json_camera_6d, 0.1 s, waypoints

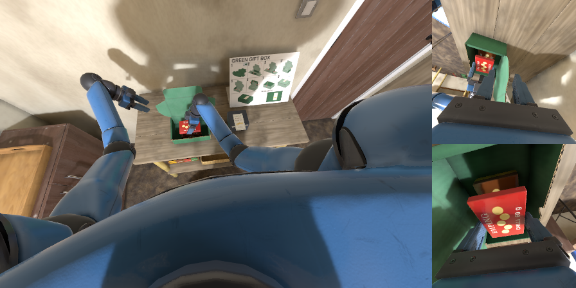R -160 -111 862, -39 41 82, 12 91 -39, 84. L -366 -198 752, 55 19 81, -27 -88 39, 40. Base. Head -16 67. Camera 1635, 0 -39 -92
{"right": {"position": [-0.160, -0.111, 0.862], "rotation": [0.911, 0.052, 0.410, 0.124, 0.911, -0.393], "gripper": 0.084}, "left": {"position": [-0.366, -0.198, 0.752], "rotation": [-0.793, 0.431, 0.430, -0.267, -0.881, 0.390], "gripper": 0.040}, "base": [0.000, 0.000, 0.000], "head": [-0.279, 1.170]}

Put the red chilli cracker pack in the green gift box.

{"right": {"position": [-0.160, -0.104, 0.878], "rotation": [0.919, 0.080, 0.387, 0.089, 0.913, -0.399], "gripper": 0.078}, "left": {"position": [-0.366, -0.199, 0.753], "rotation": [-0.793, 0.431, 0.430, -0.267, -0.881, 0.390], "gripper": 0.040}, "base": [0.000, 0.000, 0.000], "head": [-0.279, 1.170]}
